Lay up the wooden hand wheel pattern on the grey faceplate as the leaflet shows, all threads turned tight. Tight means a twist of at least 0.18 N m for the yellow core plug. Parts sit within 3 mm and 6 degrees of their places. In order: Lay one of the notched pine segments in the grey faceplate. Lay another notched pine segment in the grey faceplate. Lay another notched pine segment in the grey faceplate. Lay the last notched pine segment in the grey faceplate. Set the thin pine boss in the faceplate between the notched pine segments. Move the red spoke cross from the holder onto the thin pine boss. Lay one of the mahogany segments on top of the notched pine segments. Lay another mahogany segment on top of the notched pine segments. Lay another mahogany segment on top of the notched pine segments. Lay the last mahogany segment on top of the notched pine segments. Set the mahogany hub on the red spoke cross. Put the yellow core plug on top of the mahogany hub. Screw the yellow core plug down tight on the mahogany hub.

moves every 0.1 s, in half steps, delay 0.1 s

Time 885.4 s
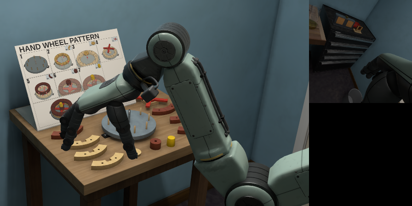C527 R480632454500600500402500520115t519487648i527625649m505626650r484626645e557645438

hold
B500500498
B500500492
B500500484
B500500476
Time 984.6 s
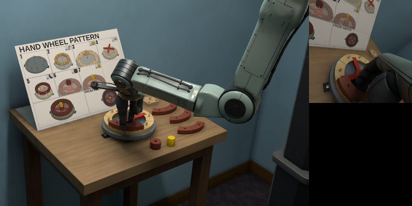C527 R488697599500600500518500598039t520527648i531584650m508585650r487549579e566641534

R521462546515480505500
R530480561519474504500
R533492571521470504500
R534498575522470504500
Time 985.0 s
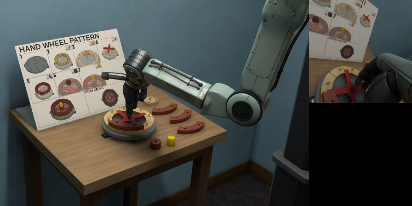C527 R493688609496600509504491600038t520527648i531584650m508585650r487548579e573642533

R537502571524470502500
R542502562526470501500
R550502553526470501500
R555502545524470500500
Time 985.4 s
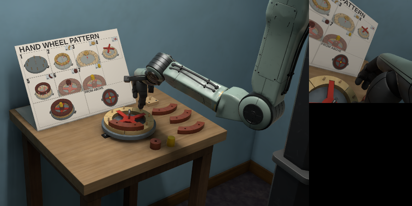C527 R500688626491597524481475595038t520527648i531584650m508585650r487548579e582643529

R556502533520474498500
R553502525516478496500
R552502519514480497500
R552502513510482495500
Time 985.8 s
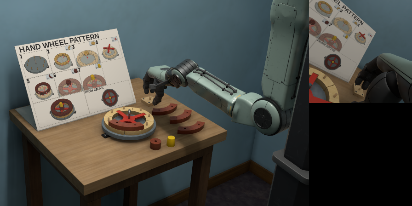C527 R512688634487593535461463584038t520527648i531584650m508585650r487548579e588643523

R549502509507482493500
R549502507505484493500
R549502507503484494500
R549508505503484492500
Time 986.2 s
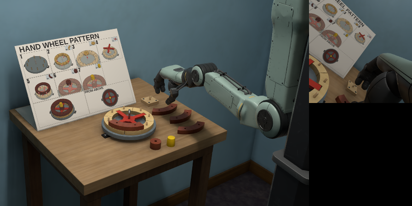C527 R523688636485591539449460576038t520527648i531584650m508585650r487548579e590643518

R549514505503484492500
R549518505501484492500
R547528505503484494500
R545544506503484494500
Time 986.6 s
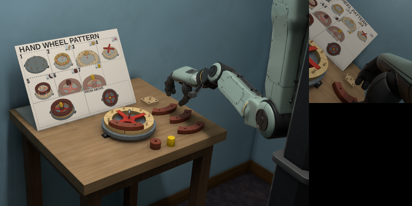C527 R534691638485591538437461568038t520527648i531584650m508585650r487548579e589643516

R533542505501488494500
R517528504
R504514502
hold
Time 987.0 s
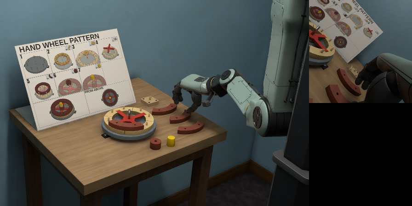C527 R541699639485591539430462561038t520527648i531584650m508585650r487548579e587643518

R500500498
hold
hold
R498500502496500498500
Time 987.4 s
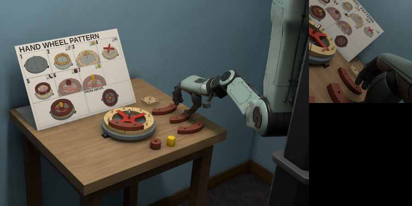C527 R541699639485591539430463561038t520527648i531584650m508585650r487548579e587643518

R498500502492498497500
R498498504483498494500
R498498504475500490500
R499502506471500487500
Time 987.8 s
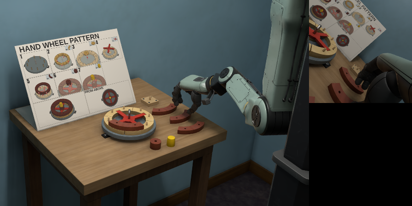C527 R541699639487594532429469563038t520527648i531584650m508585650r487548579e587643521

R499510506469500487500
R499518506469500489500
R498528504473500489500
R498532504481500492500
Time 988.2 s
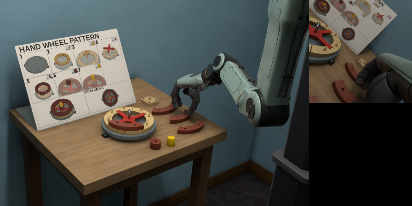C527 R541702639496599510427491568038t520527648i531584650m508585650r487548579e585643532

R498530502490500497500i500498499
R500524500t500504500i500494499m500496500
R500516498i500495500
R500508500t500504500m500496500
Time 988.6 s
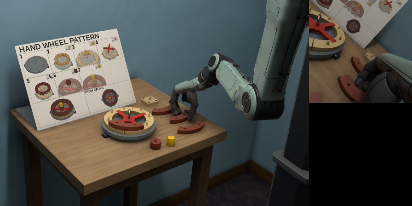C527 R541709639500600500427500568036t520528648i531582649m508584650r487548579e583642538

Rt500504500i500496500m500496500
Ri500495500m500496500
Rt500499500i499500500m500495500
Rt500508498i499497499m500497499r500500499
